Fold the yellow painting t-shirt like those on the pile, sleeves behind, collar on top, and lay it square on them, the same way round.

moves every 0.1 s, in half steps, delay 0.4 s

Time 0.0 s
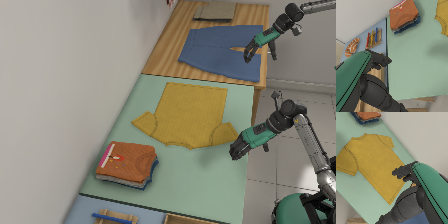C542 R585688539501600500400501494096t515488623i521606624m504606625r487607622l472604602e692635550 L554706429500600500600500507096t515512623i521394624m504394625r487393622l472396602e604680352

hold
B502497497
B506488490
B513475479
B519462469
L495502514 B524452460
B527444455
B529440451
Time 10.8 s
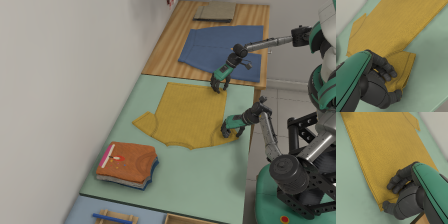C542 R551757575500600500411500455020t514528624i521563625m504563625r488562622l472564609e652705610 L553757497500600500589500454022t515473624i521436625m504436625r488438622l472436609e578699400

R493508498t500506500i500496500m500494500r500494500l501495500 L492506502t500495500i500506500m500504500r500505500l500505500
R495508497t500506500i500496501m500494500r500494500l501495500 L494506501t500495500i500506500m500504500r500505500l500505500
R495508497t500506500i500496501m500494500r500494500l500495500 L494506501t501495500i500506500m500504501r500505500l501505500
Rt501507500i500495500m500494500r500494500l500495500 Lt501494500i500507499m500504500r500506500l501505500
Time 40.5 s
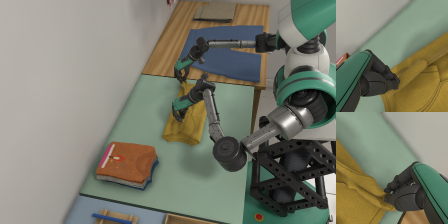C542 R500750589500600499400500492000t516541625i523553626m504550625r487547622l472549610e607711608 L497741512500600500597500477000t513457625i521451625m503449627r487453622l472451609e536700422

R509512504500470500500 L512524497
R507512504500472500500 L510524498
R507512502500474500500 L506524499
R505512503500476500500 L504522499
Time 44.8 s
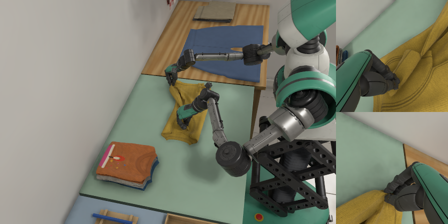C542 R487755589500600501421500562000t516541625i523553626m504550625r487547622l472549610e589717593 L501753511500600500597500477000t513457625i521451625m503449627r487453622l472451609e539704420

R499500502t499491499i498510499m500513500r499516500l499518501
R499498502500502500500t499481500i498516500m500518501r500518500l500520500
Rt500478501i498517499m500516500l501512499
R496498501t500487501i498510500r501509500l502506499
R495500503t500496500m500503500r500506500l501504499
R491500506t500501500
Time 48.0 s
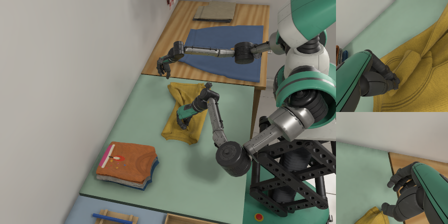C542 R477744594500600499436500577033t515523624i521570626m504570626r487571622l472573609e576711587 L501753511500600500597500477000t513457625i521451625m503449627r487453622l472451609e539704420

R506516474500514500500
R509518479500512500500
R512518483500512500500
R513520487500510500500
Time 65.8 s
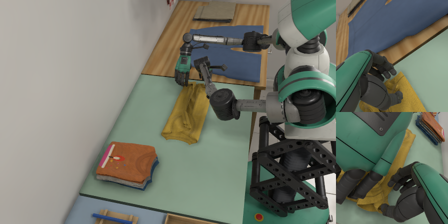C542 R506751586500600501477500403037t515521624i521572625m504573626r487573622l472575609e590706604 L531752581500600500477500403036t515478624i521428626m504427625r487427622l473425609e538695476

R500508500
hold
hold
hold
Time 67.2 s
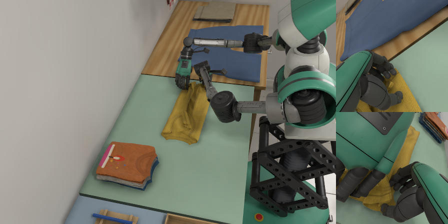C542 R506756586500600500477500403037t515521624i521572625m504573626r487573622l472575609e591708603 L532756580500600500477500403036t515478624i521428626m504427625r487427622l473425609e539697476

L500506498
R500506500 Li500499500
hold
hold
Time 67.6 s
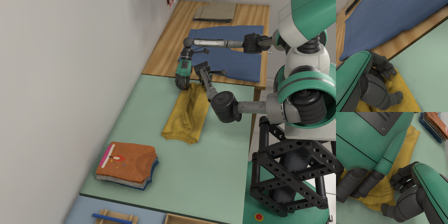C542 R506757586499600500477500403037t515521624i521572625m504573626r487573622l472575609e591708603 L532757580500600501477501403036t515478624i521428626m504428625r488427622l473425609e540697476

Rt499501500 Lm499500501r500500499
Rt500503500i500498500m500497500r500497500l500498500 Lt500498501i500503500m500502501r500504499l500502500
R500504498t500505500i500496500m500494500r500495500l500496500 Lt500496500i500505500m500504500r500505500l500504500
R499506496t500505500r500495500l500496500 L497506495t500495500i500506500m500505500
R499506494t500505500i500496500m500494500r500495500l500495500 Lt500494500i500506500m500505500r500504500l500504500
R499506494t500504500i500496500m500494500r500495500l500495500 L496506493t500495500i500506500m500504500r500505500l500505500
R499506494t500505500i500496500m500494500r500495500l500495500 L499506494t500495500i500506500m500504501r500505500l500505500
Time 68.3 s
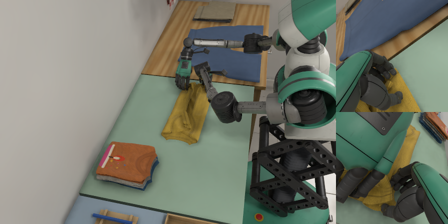C542 R506757586499600500477500403034t515522624i521571625m504571626r487571622l472574609e590708603 L532757580500600501477501403034t515478625i521429626m504429625r487429621l473427609e540698476

R499506496t500505500i500496501m500494500r500495500l500495500 L498508492t500494500i500506500m500504501r500505500l500505500
R499508494500500500500t500505500i500496501m500494500r500495500l500494500 L499508494t500495500i500506500m500505500r500505500l500506500
R499508494t500505500i500495500m500493499r500494500l500494500 L499506494t500494500i500506500m500505500r500505500l500506500
R499508494t500506499i500493499m500494499r500494500l500494500 L499506494t500494499i500507499m500505500r500505500l500506500
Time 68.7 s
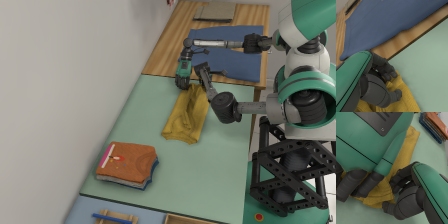C542 R506757585499600500477500403023t515527625i521566625m504564626r487564622l472568609e590708602 L531757579500600501477501403022t515473625i521437626m504435625r487435622l472432610e539698475

R499506496t500506500i500494500m500494500r500494500l500494500 L497508495t500493499i500507499m500505500r500505500l500506500
R499506494t500506500i500495500m500495500r500494500l500494500 L497506495t500494499i500506499m500505500r500505500l500506500
R499508494t500506500i500494500m500494500r500494500l501494500 L496506493i500505499m500505500r500505500l500506500
R499508496t500503499i500493499m500493499r500494500l501494500 Lt500499500i500505499m500505500r500506500l500506500
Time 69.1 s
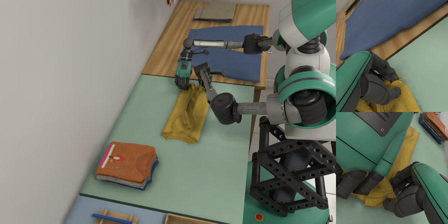C542 R506757583499600500477500403010t515532625i521560626m504555625r487557622l472559609e590709602 L531757578500600501477501403009t515467625i521445626m504441625r487442622l472441610e539698474

Ri500493499 Lm500505500r500506500l501505499
R500506500i500493498 L500508498m500505500r500505500
Rt500507499i500496499 Li499504499m500505500
Rt501518495i499494497m501495497l500499500 Lt501486496i499507497m500502498
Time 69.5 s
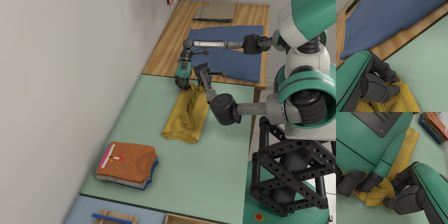C542 R506756583499600500477500403006t515533626i521555626m504551627r487550622l472553610e590709602 L531757578500600501477501403002t515464625i522449626m504446625r487447622l472447610e538698473

Rt503529490i499488495m501492496 Lt502474491i498513495m501504497
Rt504536484i498484492m501489494 Lt504465485i498517492m501507496
R500506500
Ri496484493
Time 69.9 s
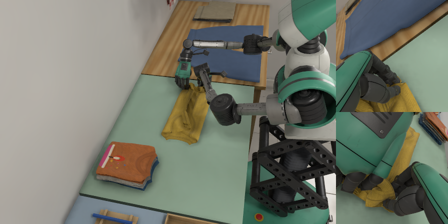C542 R506756582499600500477500403003t515533626i521551626m504549627r487547622l473549610e590709602 L531757578500600501477501403000t515466625i521451625m504451625r487452622l473451609e538698474

Lt504468485
Ri495485493
hold
R500502500 L500504498
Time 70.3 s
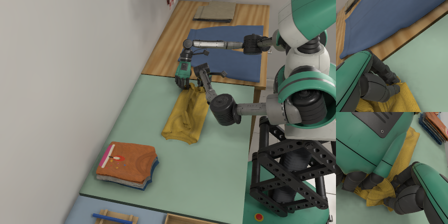C542 R506757582499600500477500403000t515536625i524550625m502548626r487547622l473549610e590709602 L531757577500600500477500403000t514464625i520450626m504450625r487452622l473451609e538698473

R498492500500500498500i497484492 L500494498
R496482501 L500484498
R493474498 L499476496
R495470495i496484493 L499470494
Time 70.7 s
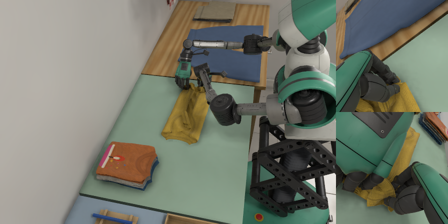C542 R506756582499600500477500403000t514536625i522551626m502548626r487547622l473549610e590709602 L531757577500600500477500403000t514463625i520450626m504450625r487452622l473451609e538698473

R494466493 L498466492
R496466491 L498466490
R493464487i500482492 L497464488e487478487
R492464483 L496464484498500499500e484472483
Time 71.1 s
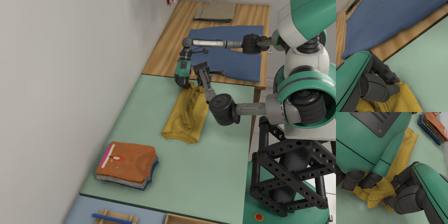C542 R505752582500600500477500403000t515538624i523551626m502548626r487547622l473549610e589708602 L531753577500600500477500403000t514463625i520449626m504451625r487453622l473451609e537696472

R491460480t504530486 L495462479e483472479
R492462477 L494462475
R490458474 L491458471
R490460467 L492460467
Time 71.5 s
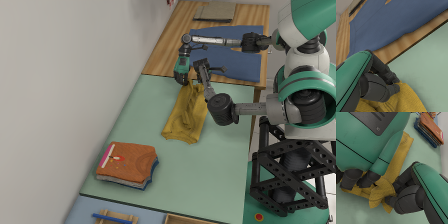C542 R503745580500600500477500403000t516539624i523552626m502547626r487547622l473549610e587705602 L530746574500600500477500403000t514463625i520449626m504451625r487453622l473451609e534692469

R489460462 L491460461
R487462456 L490462457
R484464452 L488464451
R483466448 L485466448
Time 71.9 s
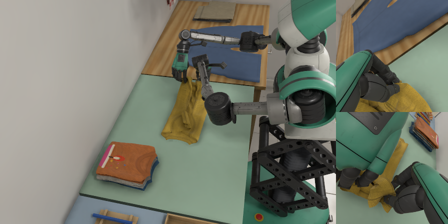C542 R502738575500600500477500403000t517539624i524552626m502547626r487547622l473549610e584704601 L529739570500600500477500403000t514463625i520449626m504451625r487453622l473451609e531689463

R483466447 L484468444
R484470442 L484472442
R483474438498500500500 L485476438e494486442
R480480435 L482478434e496486439
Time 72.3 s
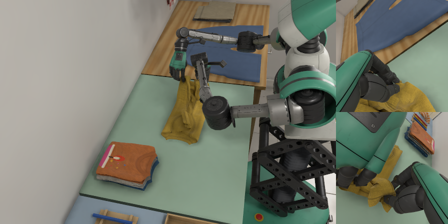C542 R498730565500600500477500403000t517539624i524552626m502547626r487547622l473549610e580702598 L526730559500600500477500403000t514463625i520449626m504451625r487453622l473451609e528686454

R480484433 L482484432
R480490433 L482490432
R480492433 L484494432
R480498435 L484498434
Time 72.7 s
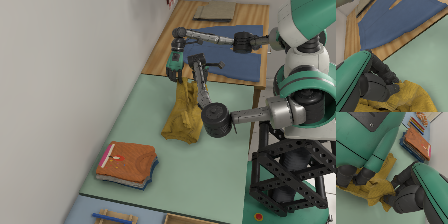C542 R495725555500600500477500403000t517539624i524552626m502547626r487547622l473549610e574701593 L523726549500600500477500403000t514463625i520449626m504451625r487453622l473451609e527684442

R481504437 L484504434
R485504448 L485504448
R493504471 L493504471
hold
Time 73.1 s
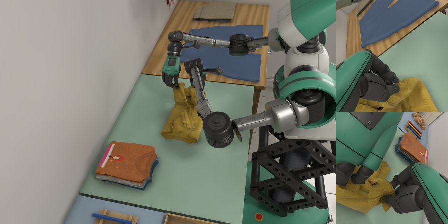C542 R490723540501600499477500403000t517539624i524552626m502547626r487547622l473549610e568700586 L519724533500600500477500403000t514463625i520449626m504451625r487453622l473451609e528684430

L502500501
hold
hold
hold
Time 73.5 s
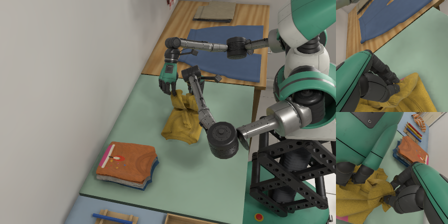C542 R488724532500600500477500403000t517539624i524552626m502547626r487547622l473549610e566700582 L517725526501600500477500403000t514463625i520449626m504451625r487453622l473451609e530685424

hold
R494504477502500500500 L494502477500500502500e505494478
R489508453 L489506455e512494458
R485514440 L486514442
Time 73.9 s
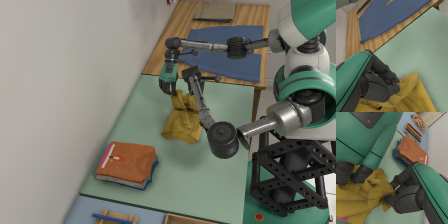C542 R488724533500600499477499403000t517539624i524552626m502547626r487547622l473549610e566700582 L518724526501600500477500403000t514463625i520449626m504451625r487453622l473451609e530685424

R486520444 L486520444
R488528451 L486526452
R492530459 L488530458
R493532463 L491532463
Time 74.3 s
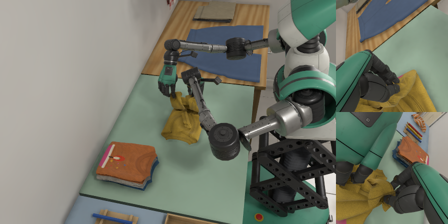C542 R487725527501600500477500403000t517539624i524552626m502547626r487547622l473549610e563699577 L516725521500600500477500403000t514463625i520449626m504451625r487453622l473451609e532684417

R492532467 L492532465
R493532471500500502500 L493532471
R494534475 L493534473
R497534478 L495534479
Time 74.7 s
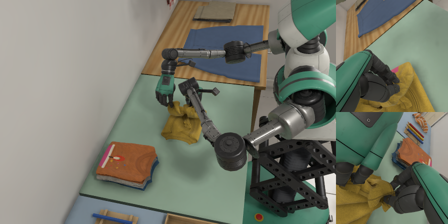C542 R485732517501600500477500403000t517539624i524552626m502547626r487547622l473549610e562700571 L513732510500600500477500403000t514463625i520449626m504451625r487453622l473451609e536686410

R498534482 L496534483
R497532488 L497532488
R498530490 L498530490
R498528492 L498530492
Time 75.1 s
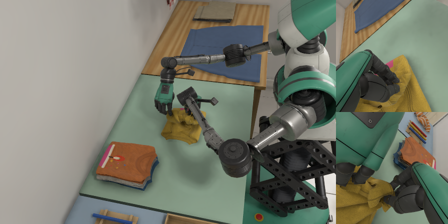C542 R483738512500600500477501403000t517539624i524552626m502547626r487547622l473549610e561702567 L512738505500600500477500403000t514463625i520449626m504451625r487453622l473451609e539688407

R499528494 L499528494
R500526498 L501526496e502502500
R500524498 L502522500
R502514500 L500512500
